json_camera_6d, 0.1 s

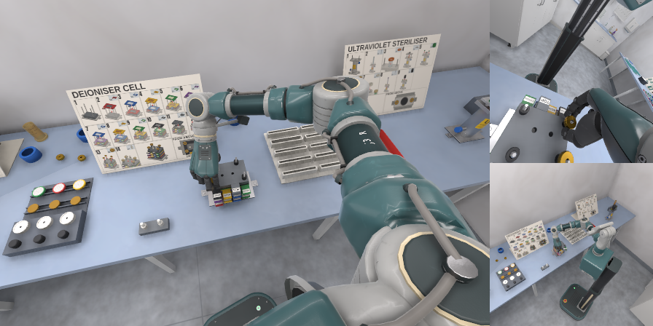R -91 52 675, 0 56 83, -1 83 -56, 20, tips 15 25 125, 24 59 126, 7 63 126, -10 41 65, -21 39 60. Base. Head -27 55. Camera 714, 0 -57 -82
{"arm": {"position": [-0.091, 0.052, 0.675], "rotation": [1.000, 0.010, -0.008, -0.013, 0.825, -0.565], "gripper": 0.020, "thumb": [0.015, 0.025, 0.125], "index": [0.024, 0.059, 0.126], "middle": [0.007, 0.063, 0.126], "ring": [-0.010, 0.041, 0.065], "little": [-0.021, 0.039, 0.060]}, "base": [0.000, 0.000, 0.000], "head": [-0.468, 0.961]}

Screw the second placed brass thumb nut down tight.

{"arm": {"position": [-0.091, 0.051, 0.675], "rotation": [1.000, 0.011, -0.008, -0.013, 0.825, -0.564], "gripper": 0.004, "thumb": [0.016, 0.032, 0.124], "index": [0.024, 0.056, 0.125], "middle": [0.006, 0.060, 0.125], "ring": [-0.010, 0.041, 0.066], "little": [-0.021, 0.039, 0.059]}, "base": [0.000, 0.000, 0.000], "head": [-0.467, 0.960]}
